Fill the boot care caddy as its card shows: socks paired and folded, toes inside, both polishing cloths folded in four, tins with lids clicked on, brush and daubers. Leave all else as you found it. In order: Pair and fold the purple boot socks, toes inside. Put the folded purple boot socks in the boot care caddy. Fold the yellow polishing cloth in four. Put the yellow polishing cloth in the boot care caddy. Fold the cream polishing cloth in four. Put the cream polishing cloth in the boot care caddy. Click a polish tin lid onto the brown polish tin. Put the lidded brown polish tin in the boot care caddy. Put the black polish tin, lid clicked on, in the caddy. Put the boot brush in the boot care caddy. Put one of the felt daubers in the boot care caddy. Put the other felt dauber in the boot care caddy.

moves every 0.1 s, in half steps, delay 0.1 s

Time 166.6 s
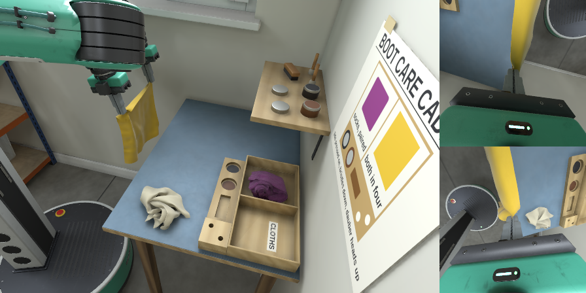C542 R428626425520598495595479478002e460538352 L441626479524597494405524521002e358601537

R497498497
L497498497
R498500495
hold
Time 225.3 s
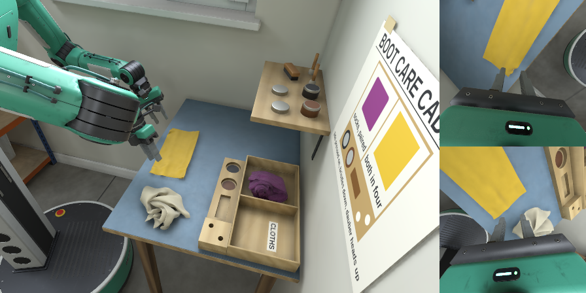C542 R456662410539590482572458445033e454567342 L451662465546588488413542476033e343620515

R524498492512524509500 L497498469491480512500
R522498491512524509500 L499498470492478510500
R522498491514526509500 L499498470494476511500e513522449
R522498493514526509500 L497500467494476511500
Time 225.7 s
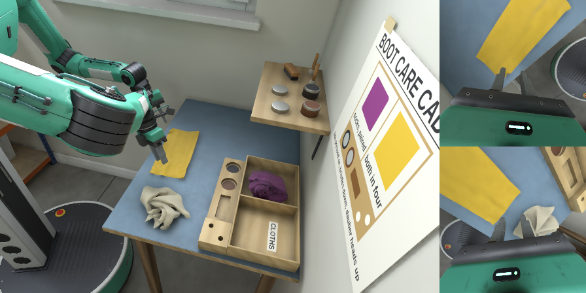C542 R462662409529594484563469429033e454568336 L451662459540591489415532459033e346624506

R520498492511524511500 L497500467494476511500
R520500492511524511500 L497500467495478509500
R522500493511524511500 L498500465495478509500
R519500494509524510500 L499500463494476511500
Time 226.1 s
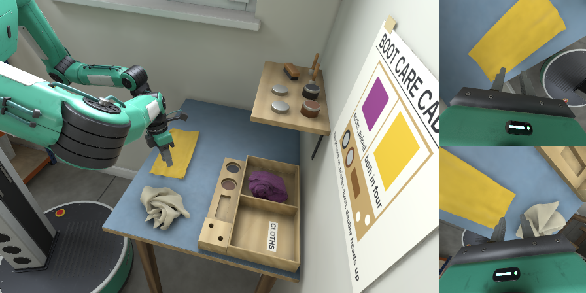C542 R467662407518598488550480416033e453569330 L451662451534593491421524443033e348628496

R519500494507526511500 L499500463494476511500
R521500495506526513500 L498500461494476511500
R519500494504524512500 L497500463495478509500
R510500497502514507500 L498500476498488506500
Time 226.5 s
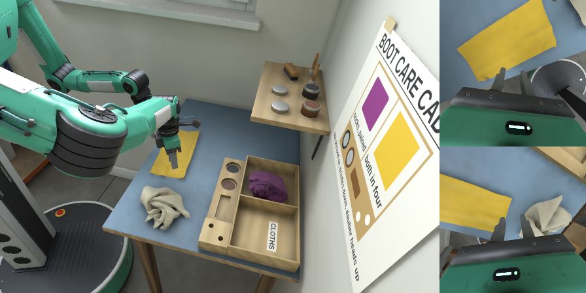C542 R472662406506599490534489407033e452571328 L451663443528596492432514428033e352631484

L498498493499496502500
hold
hold
R498498499
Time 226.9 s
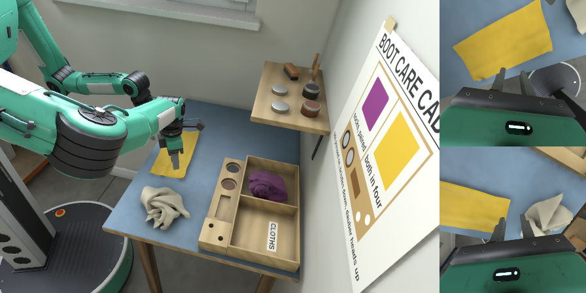C542 R473662406504599491530490405033e452572328 L451663441527596492434513426033e353631481

hold
Le512496519
Re503494503 Le528486557
L499498502e542474582
R499498502 Le549466586
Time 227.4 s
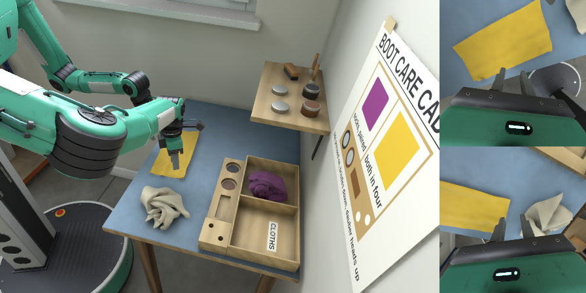C542 R473662406504599491530490405033e452571328 L451663441527596493434513426033e355630487

L499498502e551460581
Le553456575
Le555452570
L498498499e557450564
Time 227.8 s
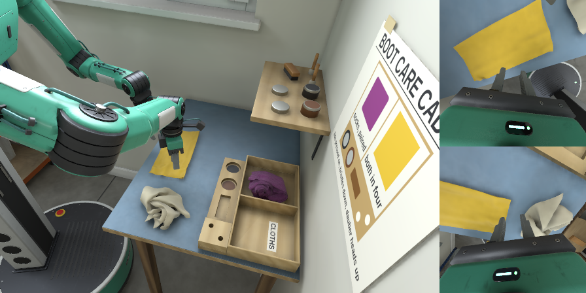C542 R473662406504599491530490405033e452571328 L451663441527596493434513426033e365622505

Le559446558
Le560442552
L500496500500500500500e559440543
Le545454529
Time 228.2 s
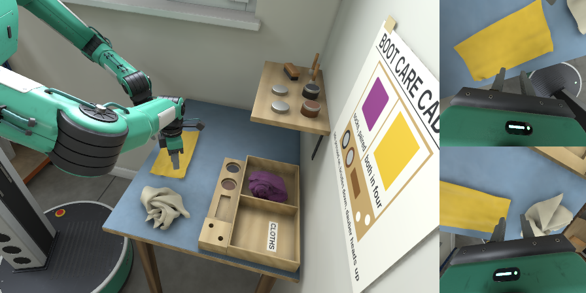C542 R473662406504599491530490405033e452571328 L451663441527596493434513426033e378610518

L497498501
hold
hold
hold
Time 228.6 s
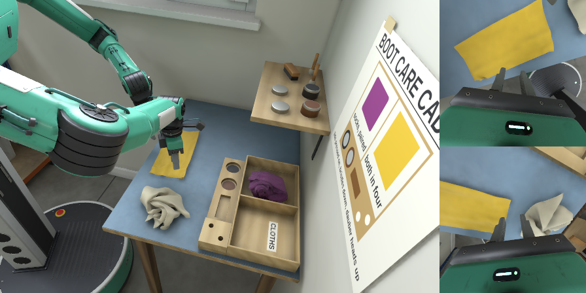C542 R473663406504599491530490405033e452571328 L451663442527596493434513426033e383604522

R508500496502512505500 L499500480497490503500
R517502496505524510500 L499500463495480509500
R518504496506526513500 L498500454497476509500
R516504497506526513500 L497504456499476508500
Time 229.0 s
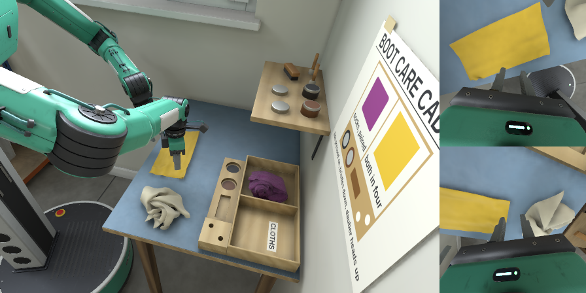C542 R475663406499600492522492403033e452572328 L451663438524597492439509421033e384606518

R509506499506526513500 L495508456501476509500
R504506501504524512500 L495510456501474509500e522520446
R499508502507524511500 L496512454502474507500
R496512505508526512500 L497516452504476508500
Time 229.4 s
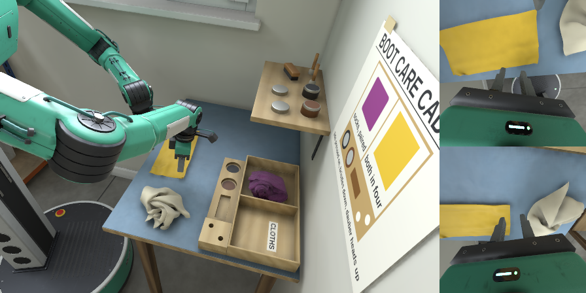C542 R478664406488599497503498400033e451575328 L451665428519598496455505411033e388611507

R492520505508526512500 L495520449504476508500
R486526508508524512500 L495522451504476508500
R486524508507520509500 L495518462502480505500
R489516507505512504500 L495510473501486503500
